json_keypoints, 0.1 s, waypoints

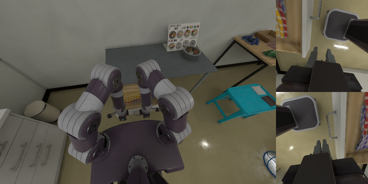R 249 -113 804, 1 0 -100, 100 1 1, 8. L 251 64 830, -1 1 -100, -100 -1 1, 30. Base. Head -10 58. Camera 10 -12 1587, 52 -9 -85, -17 -99 0
{"right": {"points": [248.1, -113.3, 924.2, 235.1, -113.1, 804.1, 262.7, -113.0, 804.3]}, "left": {"points": [251.8, 62.8, 950.2, 226.0, 63.4, 830.3, 276.3, 63.7, 830.0]}, "base": [0.0, 0.0, 0.000], "head": [-0.173, 1.012]}

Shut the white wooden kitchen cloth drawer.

{"right": {"points": [249.4, -103.1, 870.1, 240.5, -101.7, 750.0, 260.9, -101.6, 750.3]}, "left": {"points": [251.3, 63.9, 949.9, 226.6, 63.4, 829.8, 276.9, 63.8, 830.0]}, "base": [-1.0, 0.0, 0.000]}
